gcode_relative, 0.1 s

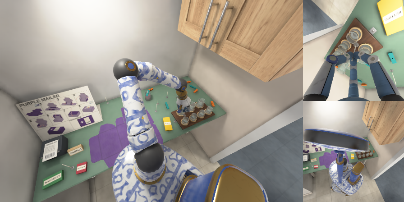R 66 -437 928, -26 -18 -95, 92 -34 -19, 0, tips 0 -9 147, 7 4 146, -7 4 147. Base. Head -54 50. Camera -15 89 1592, 38 -52 -77, -81 -59 0

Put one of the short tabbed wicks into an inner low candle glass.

G91 G1 X-17.7 Y-14.8 Z-0.9 A-0.9 B0.2 C-2.4 S0.0
